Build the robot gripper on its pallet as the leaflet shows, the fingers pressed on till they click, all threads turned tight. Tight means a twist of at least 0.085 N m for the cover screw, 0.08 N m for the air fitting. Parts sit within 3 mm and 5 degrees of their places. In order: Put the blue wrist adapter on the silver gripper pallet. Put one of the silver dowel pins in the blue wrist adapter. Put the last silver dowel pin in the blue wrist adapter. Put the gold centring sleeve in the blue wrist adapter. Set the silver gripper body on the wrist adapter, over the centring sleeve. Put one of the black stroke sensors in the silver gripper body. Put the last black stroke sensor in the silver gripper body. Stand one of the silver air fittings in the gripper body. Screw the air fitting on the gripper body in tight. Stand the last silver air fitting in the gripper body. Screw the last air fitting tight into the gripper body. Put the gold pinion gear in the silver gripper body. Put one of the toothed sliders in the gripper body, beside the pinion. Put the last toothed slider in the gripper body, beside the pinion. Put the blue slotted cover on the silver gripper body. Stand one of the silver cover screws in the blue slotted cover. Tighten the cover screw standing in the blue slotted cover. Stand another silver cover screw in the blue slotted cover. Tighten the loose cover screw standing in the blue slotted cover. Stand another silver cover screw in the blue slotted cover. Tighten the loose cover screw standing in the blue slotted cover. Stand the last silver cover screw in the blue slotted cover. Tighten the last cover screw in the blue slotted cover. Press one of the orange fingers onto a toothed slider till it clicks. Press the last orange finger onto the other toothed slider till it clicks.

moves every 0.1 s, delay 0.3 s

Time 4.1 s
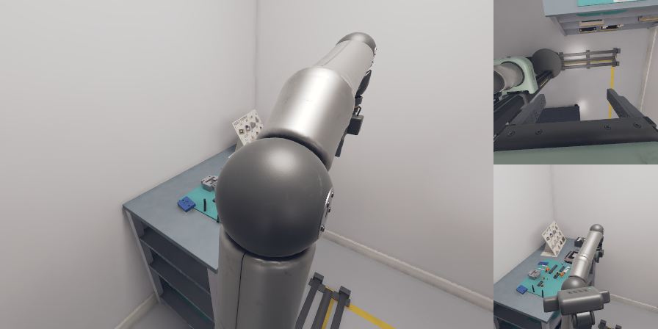C528 R548562360500600500556500583110e504529286 E444529

B500475500
B499469500
B499464499
R501500500 B500459499
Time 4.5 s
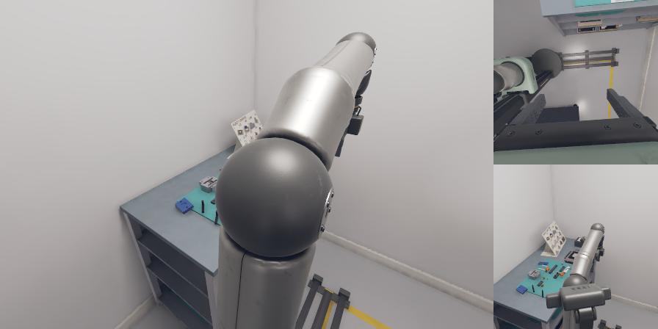C528 R548562360500600500556500583110e505529287 E444529

B500454500
B500449500
B500445499
B499441499
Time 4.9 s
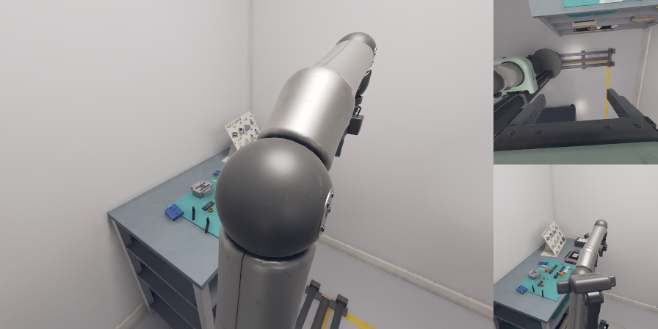C528 R548562360500600500556500583110e505529288 E444529

B499438500
B500435500
B500432499
B500430499
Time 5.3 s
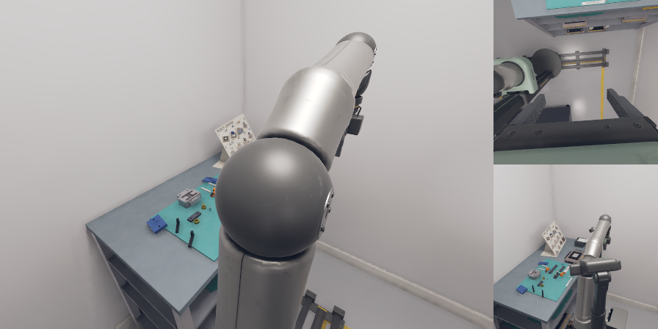C528 R548562360500600500556500583110e503529286 E444529

B499429500
B499428500
B500428499
B500428499
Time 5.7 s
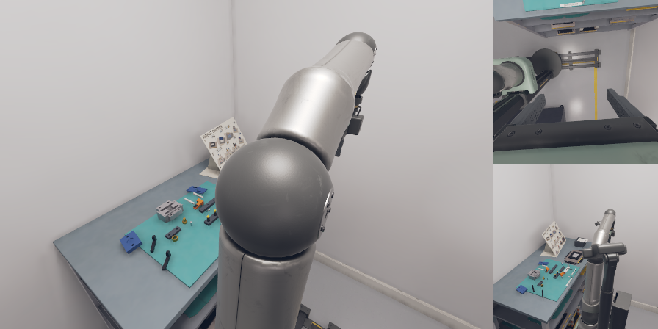C529 R548562360500600500556500583110e504529286 E444529

B500429499
B500431499
B500432500
B500435500
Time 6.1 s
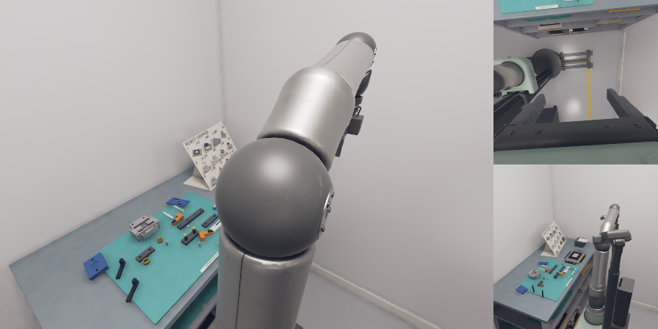C529 R548562360500600500556500583110e506529289 E444529

B500437499
B500441499
B500444500
B500448500
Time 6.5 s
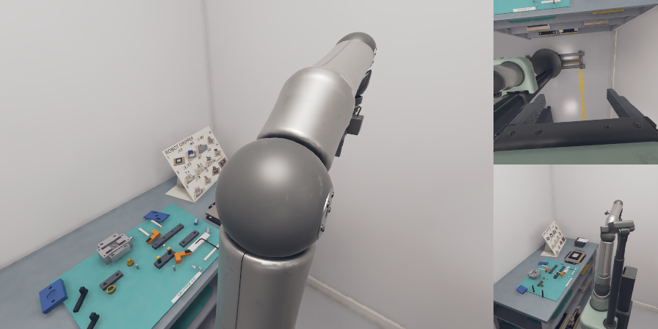C529 R548562360500600500556500583110e505529289 E444529

B500453500
B500458499
B500463499
B500469500
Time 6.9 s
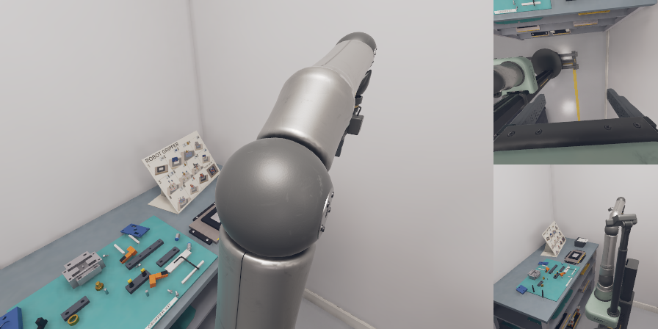C529 R548562360500600500556500583110e505529288 E444529

B500475500
B500480500
B500486500
B500493500
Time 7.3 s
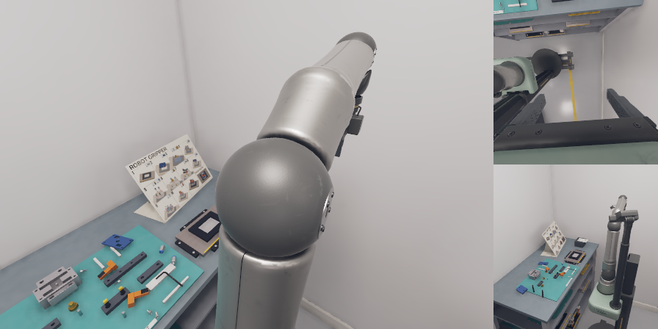C529 R548562360500600500556500583110e504529287 E444529

hold
hold
hold
hold
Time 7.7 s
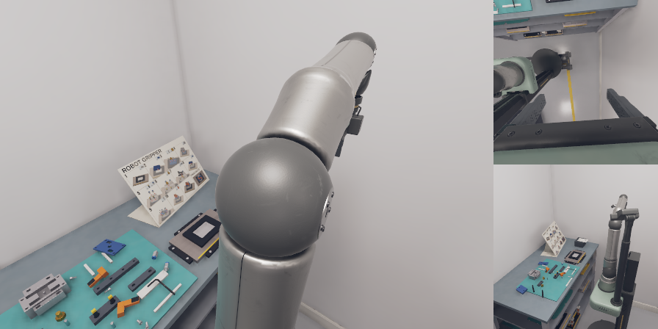C529 R548562360500600500556500583110e504529286 E444529

E501501
E515507
E543518
E578533
E607545
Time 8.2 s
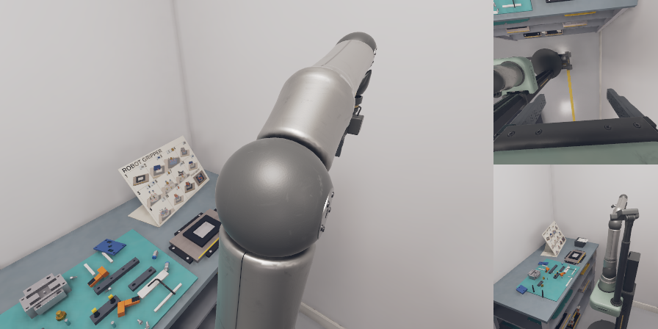C529 R550562360500600500557500582110e505529286 E445529

E623552
E624553
E608546
E577533
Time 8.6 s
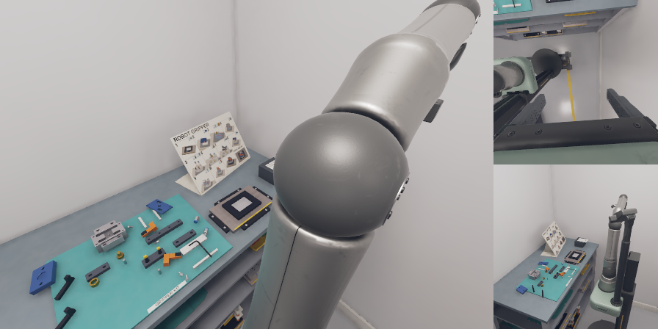C537 R591558336500600500581500559110e524525281 E464537

hold
hold
hold
hold
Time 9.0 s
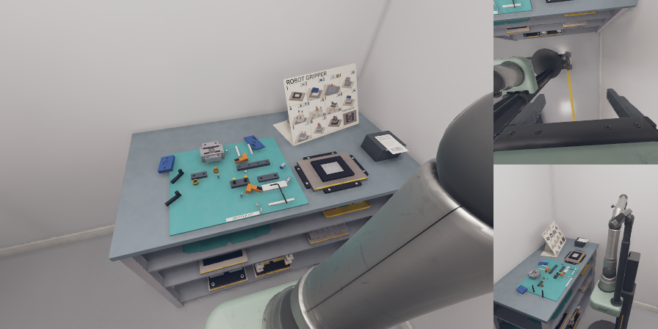C548 R630554286500600500599500517110e545521266 E490548

hold
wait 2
R496503509
R491507519
R486509528
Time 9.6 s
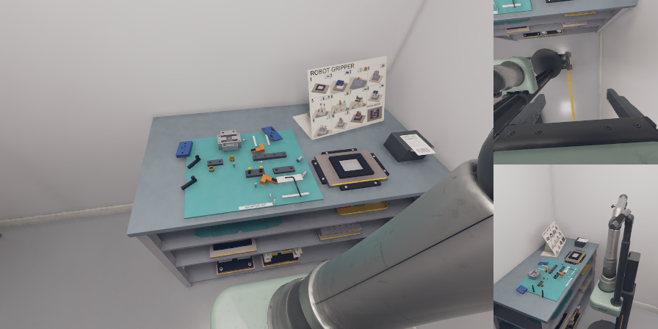C549 R631554283500600500599500515110e546521265 E491549

R483511533
R480514539
R477515543
R475516545
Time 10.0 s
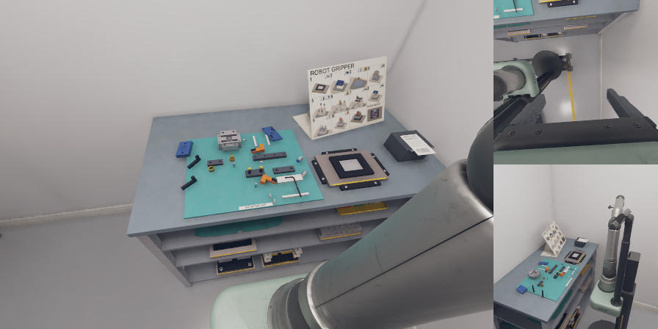C549 R626557292500600500599500515110e542520266 E491549

R474517545
R472517544
R469517542
R467517540
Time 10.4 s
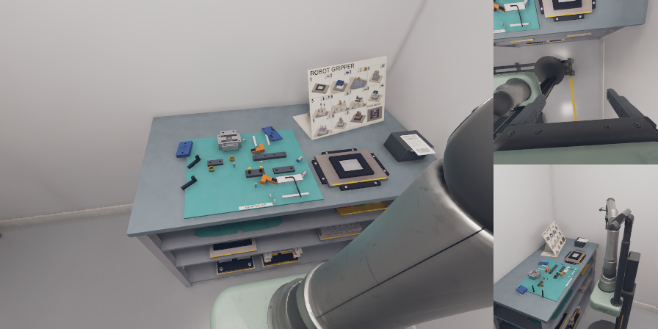C549 R615565314500600500599500515110e539520266 E491549

R466517539
R463518536
R461518533
R458518530
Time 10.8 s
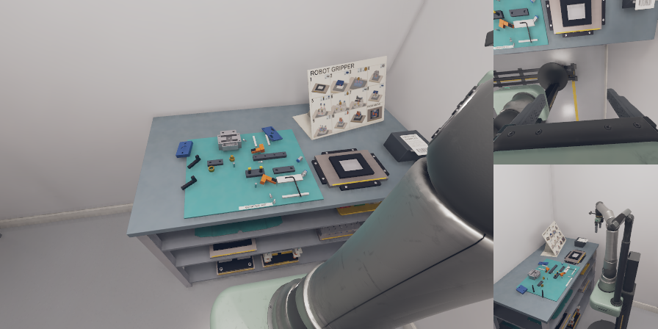C549 R600572332500600500599500515110e537520267 E491549

R456518527
R454518523
R453518521
R452517518
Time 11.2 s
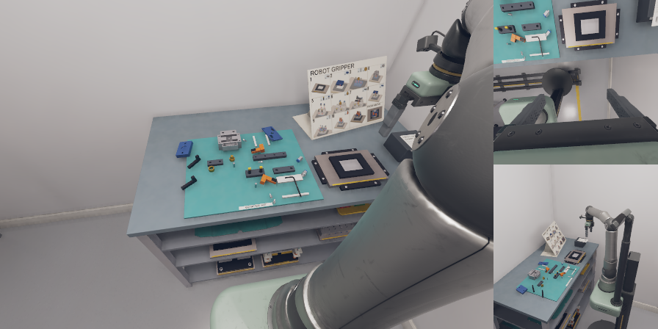C549 R584580344500600500599500515110e535520268 E491549

R450517514
R449517511
R449517509
R449516507
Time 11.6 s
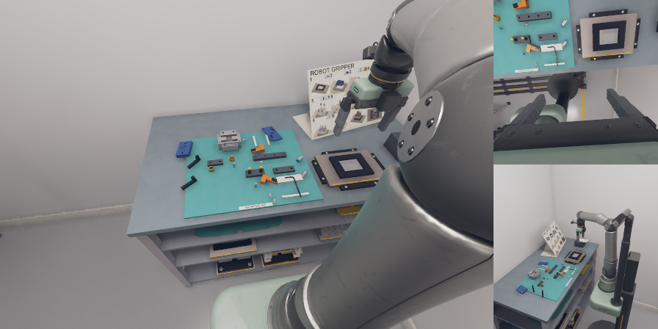C549 R563588353500600500599500515110e533520268 E491549

R449515506
R452515505
R456514503
R461512502
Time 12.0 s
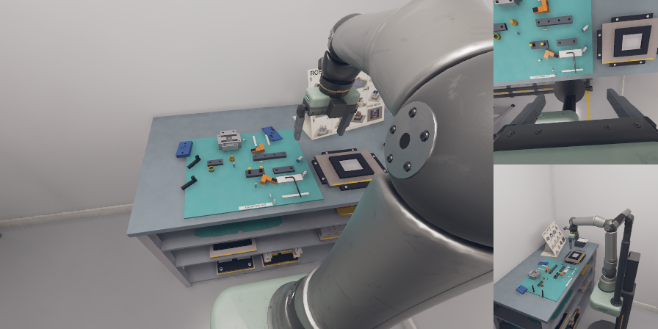C549 R540595357500600500599500515110e531520269 E491549

R466510502
R472508501
R478506500
R488504500
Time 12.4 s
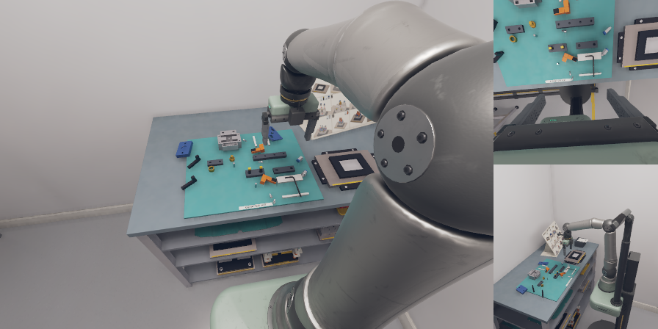C549 R522601358500600500599500515110e530520271 E491549

hold
hold
hold
R495493504
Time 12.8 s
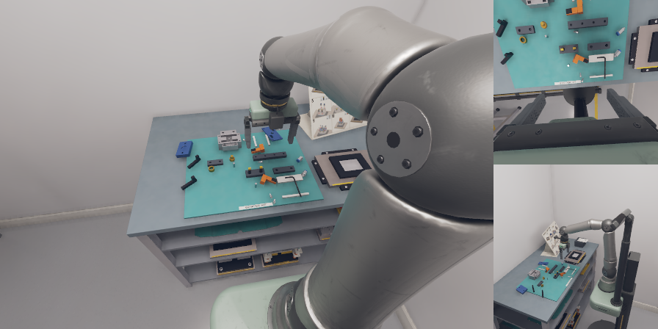C549 R514603358500600500599500515110e530520272 E491549

R487486508501500499500
R478486514502501499500
R470489518502501499462
R463492524503501498500e504506530
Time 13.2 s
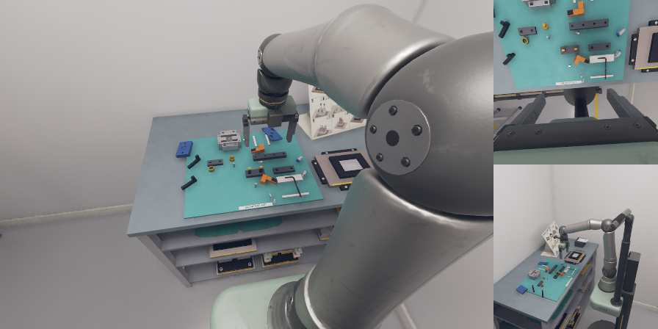C549 R510599361501600501599499515110e530520274 E491549

R457493527503502498500
R456494528504502498500
R454496528504502498500
R454497527504502498500
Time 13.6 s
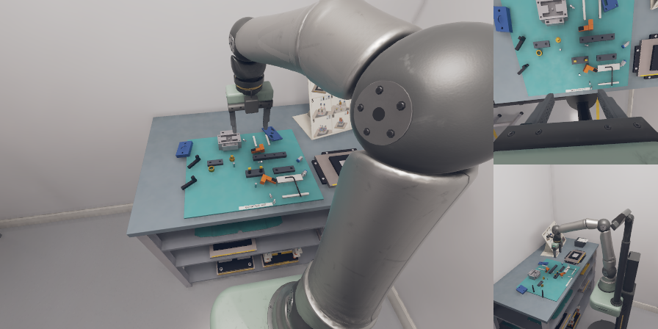C549 R493595371504600505599496512072e531523286 E491549

R454499528504502499500
R454501528505501499500
R454503528505501498500
R455506528504502498500
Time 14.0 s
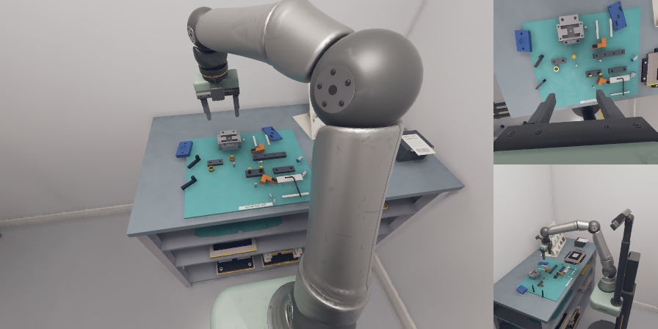C549 R475594382507599510599492509072e525530304 E491549

R455509528504502498500
R456514527505502498500
R457520526505501498500
R462528524505501498500
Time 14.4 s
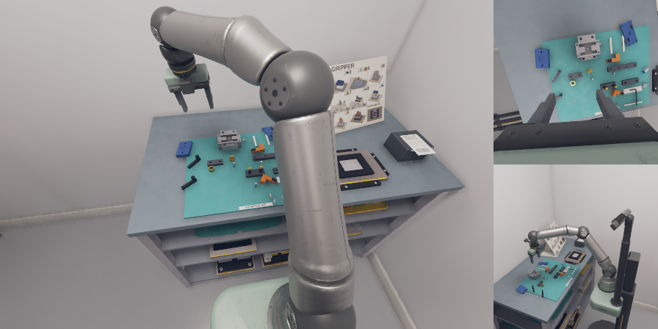C549 R455597395510598515599489506072e511542319 E491549

R467534522505502498500
R472540518504502499500
R477546514504501499500
R484549511505501498500
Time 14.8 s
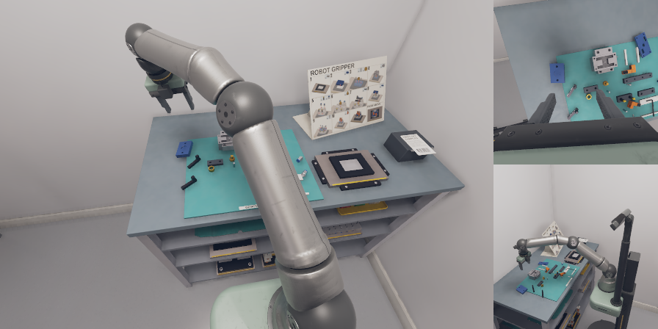C549 R437610406515596522599485501072e493558328 E491549

R488550507505501498500e491518507
R493548505504502499500
R496544504503501499500
R497538502503501499500
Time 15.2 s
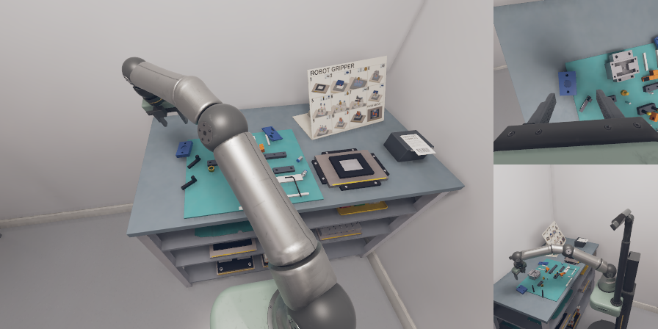C549 R430630410518595527598482499072e486570332 E491549

R498534500
R500527501501500500500
R501521502
R501513501
